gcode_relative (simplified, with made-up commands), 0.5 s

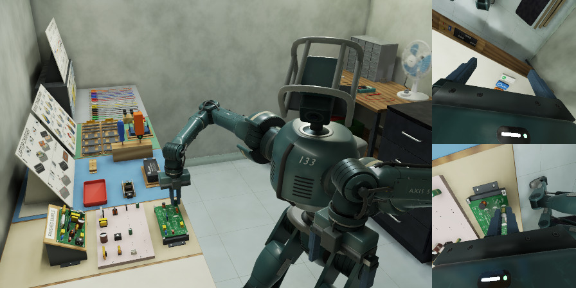R 308 -390 47, 0 0 -100, -96 29 0, 11. L 350 366 317, 0 0 -100, 0 100 0, 110. Base. Camera 869 710 865, -51 -75 -43, -83 56 0

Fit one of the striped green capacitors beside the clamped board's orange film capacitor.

T1 G91 G1 X-0.1 Y-0.1 Z-8.5 A0.0 B0.0 C-0.2 S6.6
